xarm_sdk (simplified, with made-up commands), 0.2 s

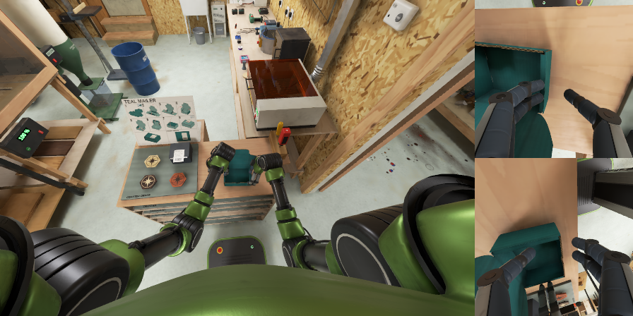R 464 -114 961, -14 32 -94, -98 12 18, 56, tips 0 -37 146, 12 36 147, -12 36 147. L 513 53 948, 6 -14 -99, 7 99 -14, 31, tips 0 24 145, 12 -23 147, -12 -23 147. Base. Camera 102 -7 1761, 52 -5 -85, -9 -100 0
right.set_servo_cartesian([463.6, -113.9, 961.3, 169.0, 17.4, -100.1])
right.set_gripper_position(378)
right.move_thumb(0.0, -37.4, 145.5)
right.move_index(11.5, 35.7, 146.6)
right.move_middle(-11.5, 35.8, 146.5)
left.set_servo_cartesian([513.4, 52.8, 948.5, -172.1, 4.1, 176.6])
left.set_gripper_position(206)
left.move_thumb(0.0, 24.4, 145.3)
left.move_index(11.5, -23.2, 146.9)
left.move_middle(-11.5, -23.3, 146.8)
base.move(0.0, 0.0, 0.0)

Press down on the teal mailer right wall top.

right.set_servo_cartesian([463.6, -114.3, 946.7, 169.0, 17.3, -100.0])
right.set_gripper_position(382)
right.move_thumb(0.0, -38.0, 145.3)
right.move_index(11.5, 35.9, 146.5)
right.move_middle(-11.5, 35.5, 146.4)
left.set_servo_cartesian([512.8, 53.0, 948.3, -172.1, 4.2, 176.6])
left.set_gripper_position(209)
left.move_thumb(0.0, 24.3, 145.3)
left.move_index(11.5, -23.6, 146.8)
base.move(0.3, 0.0, 0.0)
